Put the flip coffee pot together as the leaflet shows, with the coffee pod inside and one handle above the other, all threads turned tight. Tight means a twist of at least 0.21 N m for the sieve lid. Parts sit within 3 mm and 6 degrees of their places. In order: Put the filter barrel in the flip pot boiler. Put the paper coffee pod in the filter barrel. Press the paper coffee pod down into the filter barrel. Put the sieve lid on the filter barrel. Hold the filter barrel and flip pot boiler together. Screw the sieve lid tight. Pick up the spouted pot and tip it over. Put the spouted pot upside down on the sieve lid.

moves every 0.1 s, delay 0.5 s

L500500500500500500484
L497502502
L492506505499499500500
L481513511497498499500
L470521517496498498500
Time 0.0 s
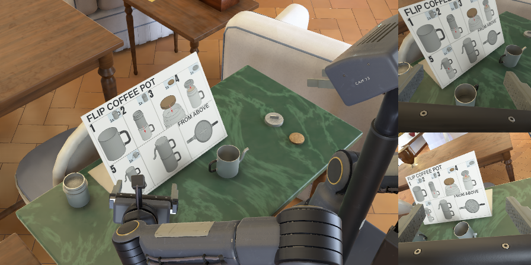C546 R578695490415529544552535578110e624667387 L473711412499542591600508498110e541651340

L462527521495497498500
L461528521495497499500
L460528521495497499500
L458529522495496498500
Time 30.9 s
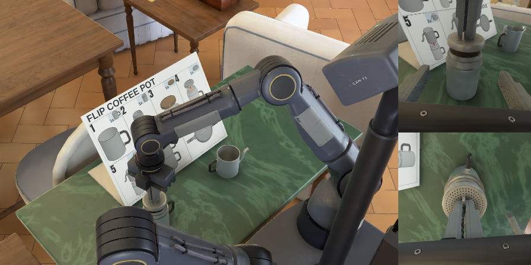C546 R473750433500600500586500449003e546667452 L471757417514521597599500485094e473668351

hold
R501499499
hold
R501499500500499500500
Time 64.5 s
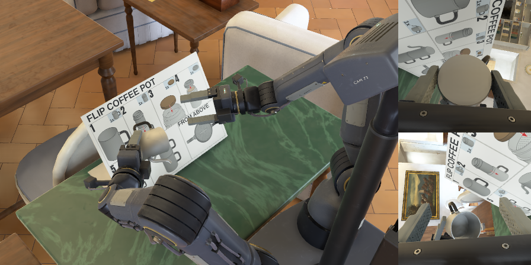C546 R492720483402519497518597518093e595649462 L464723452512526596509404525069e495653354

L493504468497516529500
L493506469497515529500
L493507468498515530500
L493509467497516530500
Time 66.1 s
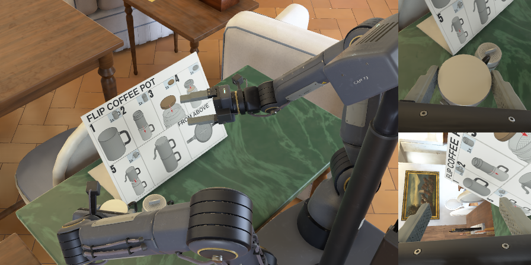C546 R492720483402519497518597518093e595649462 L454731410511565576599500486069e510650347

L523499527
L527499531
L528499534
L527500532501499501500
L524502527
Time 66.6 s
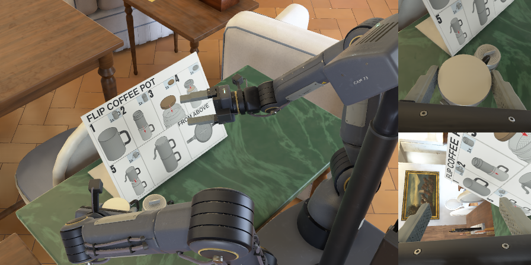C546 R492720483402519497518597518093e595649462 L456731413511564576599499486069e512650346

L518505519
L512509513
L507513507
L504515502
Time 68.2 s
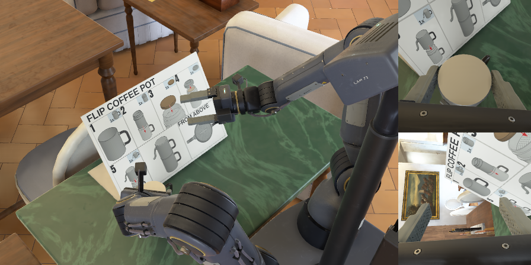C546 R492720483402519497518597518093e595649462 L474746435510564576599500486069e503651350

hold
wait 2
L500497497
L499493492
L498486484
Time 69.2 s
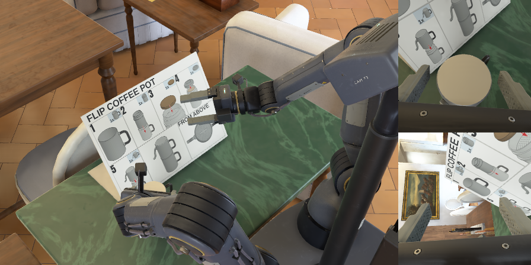C546 R492720483402519497518597518093e595649462 L473745435510564576599500486093e504651349

L497481478
L499489487
L500495494
hold
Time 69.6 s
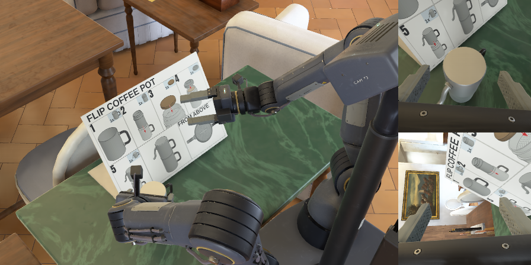C546 R492720483402519496518597518093e595649462 L472736424510564576599500487093e518650344

hold
hold
hold
hold
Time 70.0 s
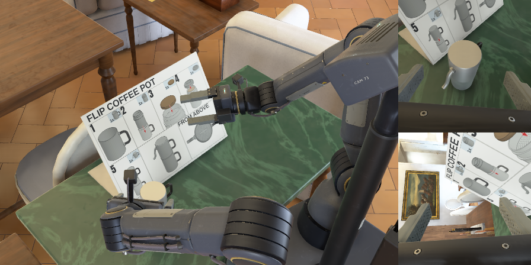C546 R492720483402519497518597518093e595649462 L471730416510564576599500487110e524649342

hold
hold
hold
hold
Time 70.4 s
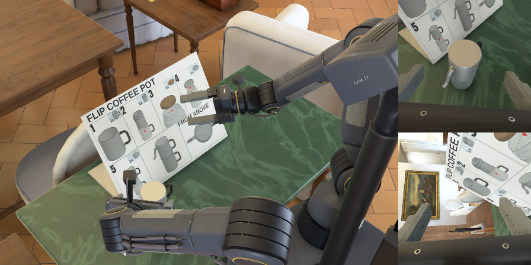C546 R492720483402519497518597518093e595649462 L471730416510564576599500487110e524649342

hold
hold
hold
hold
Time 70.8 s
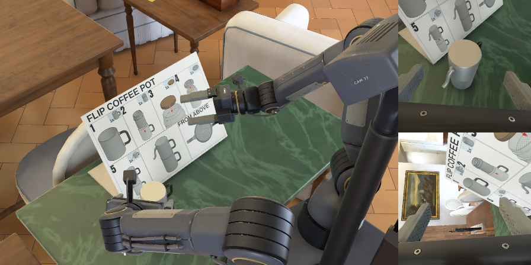C546 R492720483402519497518597518093e595649462 L471730416510564576599500487110e524649342

done
